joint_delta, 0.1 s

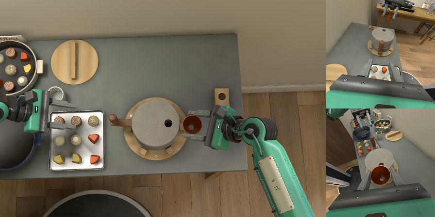R joints 25 61 -42 102 -69 60 -74, 503 -257 170, 3 79 -62, 100 -4 0, 53. L joints 6 28 -24 117 69 -68 133, 460 72 164, 15 -81 -57, -98 -18 0, 48. Torso joints 777. Base. Camera 278 -223 1348, 21 4 -98, 20 -98 0

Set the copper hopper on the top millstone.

R516471478517455483548490 B500500500
